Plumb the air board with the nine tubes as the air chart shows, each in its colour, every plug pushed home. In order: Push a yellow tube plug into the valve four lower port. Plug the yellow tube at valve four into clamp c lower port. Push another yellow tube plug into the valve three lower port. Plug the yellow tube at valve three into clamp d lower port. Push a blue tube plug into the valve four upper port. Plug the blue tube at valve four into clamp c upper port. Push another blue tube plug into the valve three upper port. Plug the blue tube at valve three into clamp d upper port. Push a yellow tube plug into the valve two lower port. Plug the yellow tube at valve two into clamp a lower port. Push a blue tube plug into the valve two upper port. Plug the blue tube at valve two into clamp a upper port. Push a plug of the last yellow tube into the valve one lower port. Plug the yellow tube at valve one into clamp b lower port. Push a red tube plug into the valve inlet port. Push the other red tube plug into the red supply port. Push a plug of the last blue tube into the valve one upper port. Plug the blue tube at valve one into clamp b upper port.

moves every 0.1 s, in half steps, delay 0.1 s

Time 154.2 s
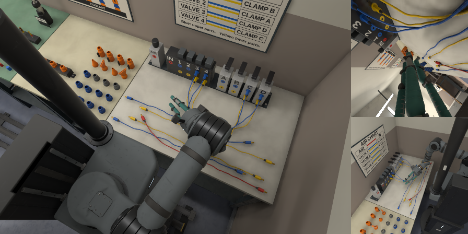C566 R484721369450540577522592467027e514634299

R409528474500478500500
R423538471500480500500
R439544469500484500500
R460542477500488500500
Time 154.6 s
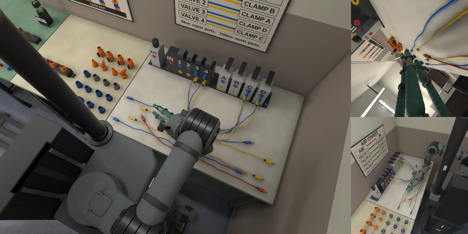C566 R466728363438539568526592471027e509639305

R479534490500492500500
R492520499
R498508500e497506494
Re495498492
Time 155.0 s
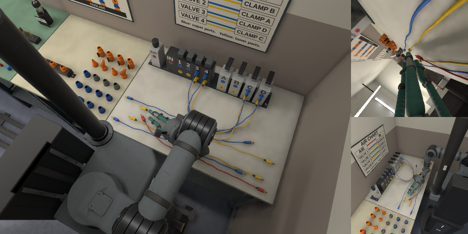C566 R462734361435539565528592472027e507647307

hold
hold
hold
hold
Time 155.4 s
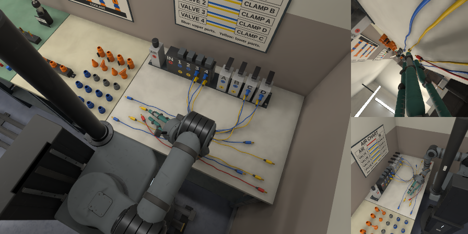C566 R462734360435539565528592472027e507647306

hold
R493500511
R484500525
R473502538
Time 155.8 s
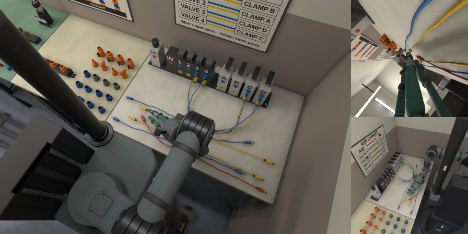C566 R461734362435539566528592472027e506647307

R466506543
R465512537500502502500
R470518527
R479520516
